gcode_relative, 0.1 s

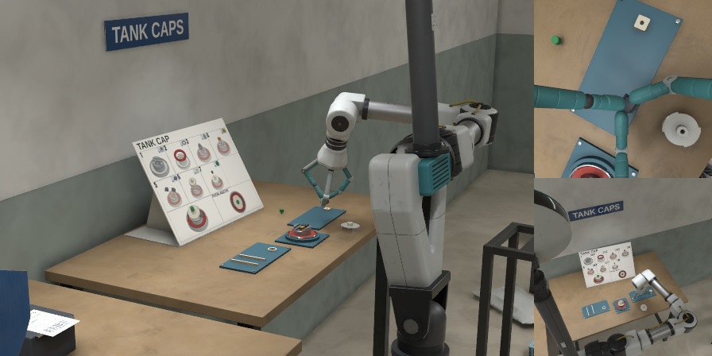R 475 -512 51, 29 -21 -94, -95 4 -30, 9, tips 0 -4 166, 14 6 168, -13 6 168. Base. Camera -501 1575 731, 47 -85 -25, -87 -48 0

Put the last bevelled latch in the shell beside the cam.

G91 G1 X-1.1 Y10.7 Z-0.4 A2.2 B-0.5 C-5.6 S0.0
